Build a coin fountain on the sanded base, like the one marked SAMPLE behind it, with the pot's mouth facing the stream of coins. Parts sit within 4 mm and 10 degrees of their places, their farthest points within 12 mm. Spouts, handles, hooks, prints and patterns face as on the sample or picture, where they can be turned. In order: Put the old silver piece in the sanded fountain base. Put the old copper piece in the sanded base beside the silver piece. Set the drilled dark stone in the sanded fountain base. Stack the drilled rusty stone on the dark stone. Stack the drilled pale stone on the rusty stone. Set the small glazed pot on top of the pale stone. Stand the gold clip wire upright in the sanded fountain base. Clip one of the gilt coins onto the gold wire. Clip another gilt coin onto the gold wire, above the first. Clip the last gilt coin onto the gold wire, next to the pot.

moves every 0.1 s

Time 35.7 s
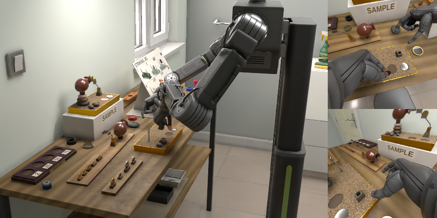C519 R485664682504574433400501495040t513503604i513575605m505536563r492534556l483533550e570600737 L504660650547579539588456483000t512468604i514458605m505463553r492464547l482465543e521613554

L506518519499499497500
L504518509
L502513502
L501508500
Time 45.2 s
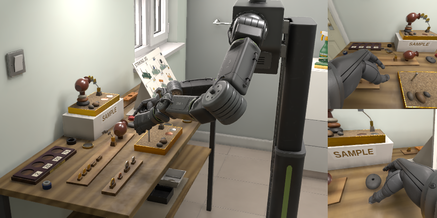C519 R472670695450576459437501578056t513491603i513584605m505536563r492534556l483533550e584627702 L480646604500576564600500500010t513477604i513445605m506463562r492466555l482467550e539591514

R493511501
R494511499
R496508498
R499504499500501500500
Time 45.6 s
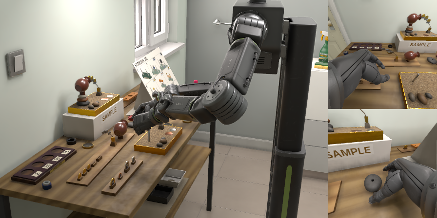C519 R470674696447577464443500582056t513491603i513584605m505536563r492534556l483533550e581629695 L479646604499576565600500501010t513477604i513445605m506463562r492466555l482467550e539591513

hold
hold
hold
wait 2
R500500501 L501499501
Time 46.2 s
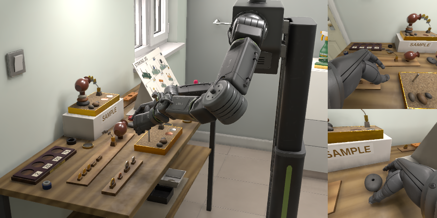C519 R470674695447577464444500583057t513491603i513584605m505536563r492534556l483533550e581629695 L479646604499576565600500501010t513477604i513445605m506463562r492466555l482467550e539591513

L501499502
hold
hold
R501499501
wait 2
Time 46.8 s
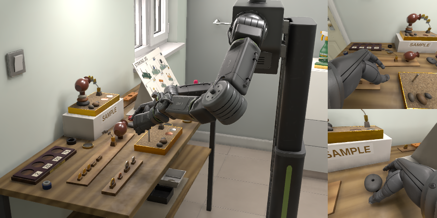C519 R469674696447577464444500583057t513491603i513585605m505536563r492534556l483533550e581629695 L479646604499576565600500501010t513477604i513445605m506463562r492466555l482467550e539591514

R495504497500495500500t500509501i500495500
R490508494500490500500t500515501i500490500
R487510492500487500500t500514501i500490500
R488509494500488500500t500512500
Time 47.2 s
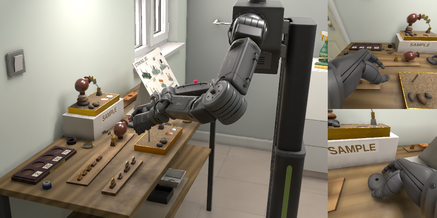C519 R466677693451577459436500577037t513505605i513574606m505536563r492534556l483533550e577628698 L479646604499576565600500501010t513477604i513445605m506463562r492466555l482467550e539591514

R493506497500492500500t500512500i500493499
Rt499500500i500491500
R500500500t500502500i500498500m500500499r500500499
Rt500511499i500491500m500500498r500500498l500500498
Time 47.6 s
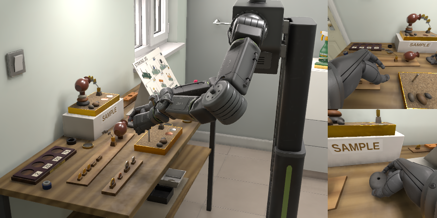C519 R465678693453577456432500573034t513507605i513571606m505536562r492534556l483533550e574626701 L479646604499576565600500501010t513477604i513445605m506463562r492466555l482467550e539591514

Rt501521497i501486499m500500497r500500497
Rt500521497i501483498l500500498 L501500500
Rt501521496i502480497m500500497r500500498l500500498
Rr500500498
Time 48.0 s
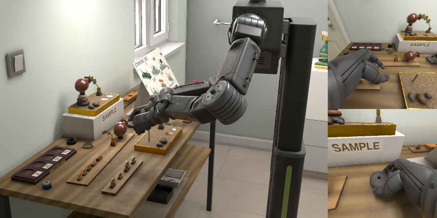C519 R465678693453577456432500573030t513510604i513571606m505536559r492533553l482533548e574626701 L479646604499576565600500501010t513477604i513445605m506463562r492466555l482467550e539591514

Rm500500497r500500498l501500498
Rr500500498
Rm500500497r500500498l500500498
hold
R501494500m500500498r500500498l500500498
R501484499
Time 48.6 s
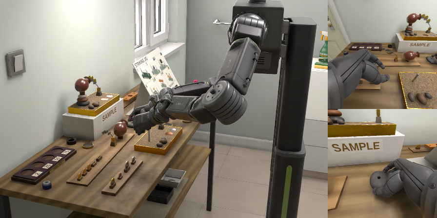C519 R465678693453577456432500573030t513510604i513571605m505536555r492533550l482533545e574626701 L479646604499576565600500501010t513477604i513445605m506463562r492466555l482467550e539591514

R505476490500499500500m500501498r500501498l500501499
R510471474500497500500
R516472458500495500500e515505493
R520473446500494500500e515506487
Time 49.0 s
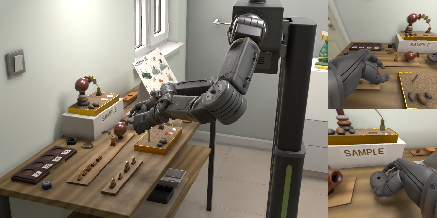C519 R467670686454577456430500572031t512510604i513571605m505537553r492534548l482534544e578627700 L479646604499576565600500501010t513477604i513445605m506463562r492466555l482467550e539591514

R522475441500493500500
R522476439499493500500r499501499l500501499
R522477439499493501500e510505483
R522477439499493501500e505503489
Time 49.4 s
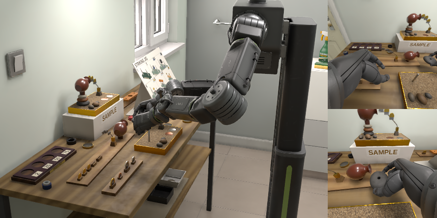C519 R474662667458577452425500567031t512510604i513571605m505537553r491535547l482535543e582629694 L479646604499576565600500501010t513477604i513445605m506463562r492466555l482467550e539591514

R523478439500493500500e499501496
R522478440500493500500e496500494
R521480444500493500500e492500496
R519483451499494500500e492500494
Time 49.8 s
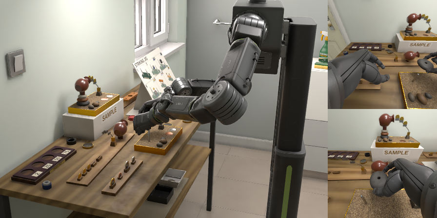C519 R480655646461577450421500561031t512510604i513571605m505537553r491535547l482535543e582630691 L479646604499576565600500501010t513477604i513445605m506463562r492466555l482467550e539591514

R515491463499495500500
R510501478
R505507489
hold
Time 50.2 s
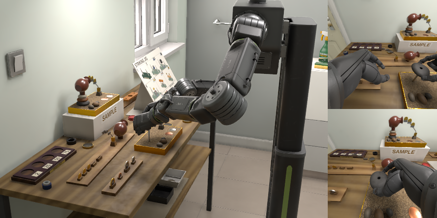C519 R484654636464577448418500558031t512510604i513571605m505537553r491535547l482535543e581630689 L479646604499576565600500501010t513477604i513445605m506463562r492466555l482467550e539591514

hold
hold
hold
R504499502
R506499502
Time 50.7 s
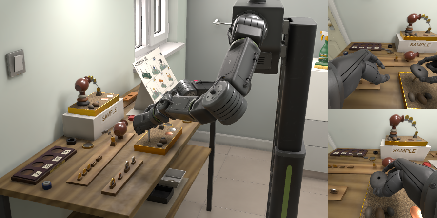C519 R484655636464577447418501557031t512510604i513571605m505537553r491535547l482535543e581630689 L479646604499576565600500501010t513477604i513445605m506463562r492466555l482467550e539591514

R506500502
hold
hold
hold
R501500500
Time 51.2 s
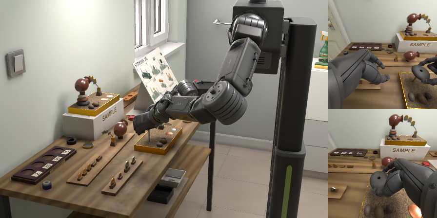C519 R485656636464577447418501557031t512510604i513571605m505537553r491535547l482535543e583630689 L479646604499576565600500501010t513477604i513445605m506463562r492466555l482467550e539591514

R502501500t503521497r500501500
R502504500
R502507500
R501512501
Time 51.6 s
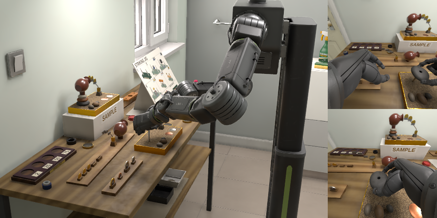C519 R485657636464577447418501557031t513510605i513571605m505537553r491536547l482535543e583630689 L479646604499576565600500501010t513477604i513445605m506463562r492466555l482467550e539591514

R501518501
R501526501
R502531501e501500497
R502529501e500500497
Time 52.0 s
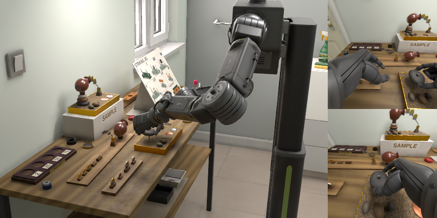C519 R485665636464577447418501557031t513510605i513571605m505537553r491536547l482535543e584630688 L479646604499576565600500501010t513477604i513445605m506463562r492466555l482467550e539591514

R502522501e500500498
R502513501e500500498
hold
hold
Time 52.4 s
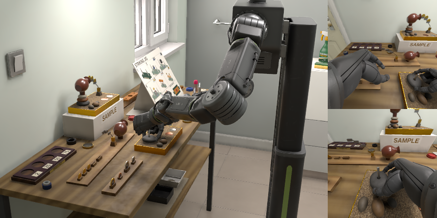C519 R485671636464577447418501557031t513510605i513571605m505537553r491536547l482535543e584630687 L479646604499576565600500501010t513477604i513445605m506463562r492466555l482467550e539591514

hold
hold
R501500500t501510499i500490500
R501501500t499500500i500499500
Rt500499500i500501500
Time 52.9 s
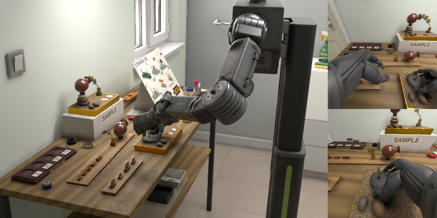C519 R485671636464577447418501557033t513509605i513572606m505537553r491536547l482535543e584630687 L479646604499576565600500501010t513477604i513445605m506463562r492466555l482467550e539591514

R501501501t500499500i500501500
R501500501t501498500i501501500
Rt501498500i501502500
Rt500494500i500505500m500499503r500500502l500499503
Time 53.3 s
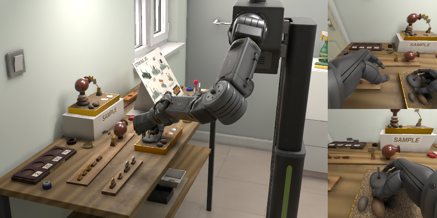C519 R485671636464577447418501557036t514507605i513574606m505537553r491536547l482535543e584630687 L479646604499576565600500501010t513477604i513445605m506463562r492466555l482467550e539591514

Rt499495500i499503500m500500505r500499503
Rt499497500i499500500m500500505r500498506l501498505
Rm500500505l500500503
R503495504t500493500i500506500m500500504r500500503l500500502
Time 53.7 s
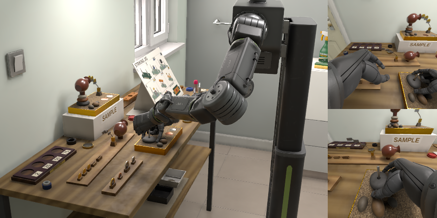C519 R485671636464577447418501557041t513503605i512576606m505537559r491534553l482533548e584630687 L479646604499576565600500501010t513477604i513445605m506463562r492466555l482467550e539591514

R507488509t500491500i500508500m500500504r500500502l500500501
R514482521500503500500r500500502
R522479534500508500500t498493499l501500501
R529481547500512500500e536496522
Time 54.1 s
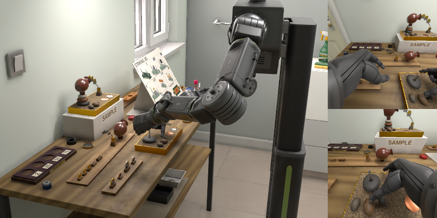C519 R490666643461577449421501561054t513493604i512584605m505537562r491534555l482533549e588630691 L479647604499576565600500501010t513477604i513445605m506463562r492466555l482467550e539591514

R533486554500515500500t499499500l500500501e541493523
R534492558500517500500t500501500e544491522
R535497560500519501500t500502500e546489516
R535501560500520501500e546487513
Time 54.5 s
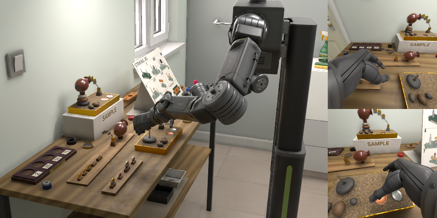C519 R500663662452577457434501575054t513494604i512584605m505537562r491534555l482533549e602627698 L479646604499576565600500501010t513477604i513445605m506463562r492466555l482467550e539591514

R536503560501520501500
R536504560501519500500
R536505560501519500500
R536506561500519500500e536481509
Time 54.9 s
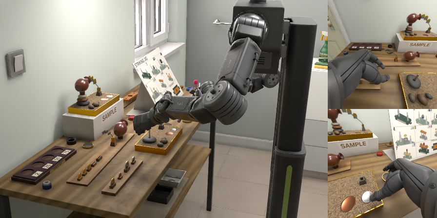C519 R512664681444577468451501587053t512495604i512584605m505537562r491534555l482533550e616622701 L479646604499576565600500501010t513477604i513445605m506463562r492466555l482467550e539591514

R536506561500519500500e534480509
R536506561500519500500e531480508
R535505560501519500500e529481505
R535506560501519500500e526482503
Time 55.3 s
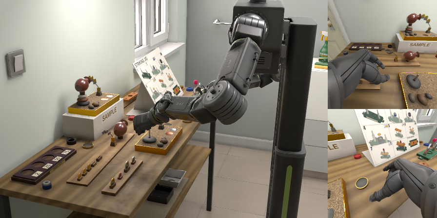C519 R523666701439577480470501595053t512495604i512584605m505537562r491534555l482533550e627616704 L479646604499576565600500501010t513477604i513445605m506463562r492466555l482467550e539591514

R535506560501519500500e524483502
R535506560501520500500e521484501
R535506560501520500500e519485500
R535506560500520500500e516487500
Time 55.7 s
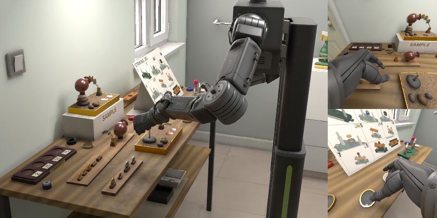C519 R534668721436577494490500600053t512495604i512584605m505537562r491534555l482533550e634610705 L479646604499576565600500501010t513477604i513445605m506463562r492466555l482467550e539591514

R535506561500519500500e514488501
R535506560500519500500e511490501
R535505560501519500500e508491501
R532506555501518500500e505495501
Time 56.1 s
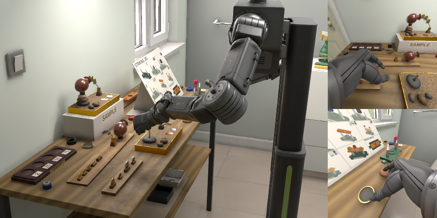C519 R545670740436577507511501599053t512495604i512584605m505537562r491534555l482533550e638606706 L479646604499576565600500501010t513477604i513445605m506463562r492466555l482467550e539591514

R527508549501516500500e501498501
R518510537500512500500
R508512523
R500511512500504500500
